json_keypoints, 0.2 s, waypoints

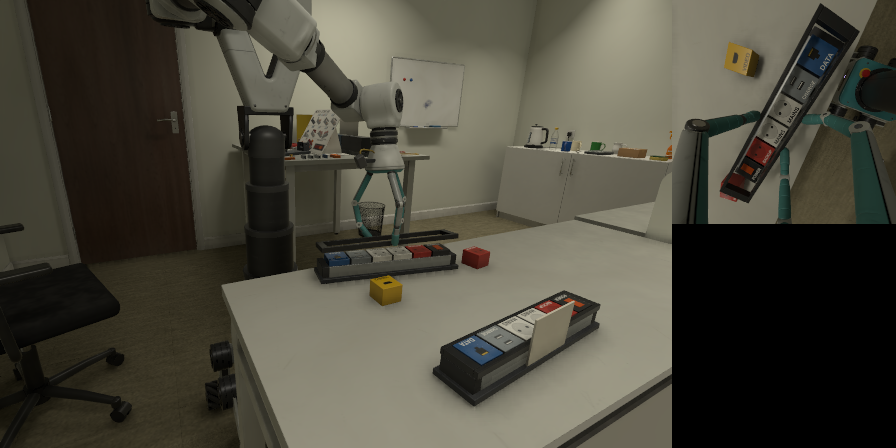R 344 173 79, 14 0 -99, -97 18 -13, 67, tips 0 -47 199, 31 19 198, -31 19 198. Camera 964 -264 337, -85 43 -29, 44 90 2
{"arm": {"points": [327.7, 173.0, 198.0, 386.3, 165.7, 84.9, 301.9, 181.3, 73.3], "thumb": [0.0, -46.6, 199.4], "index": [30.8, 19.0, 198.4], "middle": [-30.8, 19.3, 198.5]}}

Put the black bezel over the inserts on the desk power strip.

{"arm": {"points": [326.2, 172.9, 195.7, 377.8, 167.1, 81.8, 308.3, 179.9, 72.0], "thumb": [0.0, -27.5, 197.0], "index": [28.5, 5.8, 196.5], "middle": [-27.0, 5.5, 196.5]}}
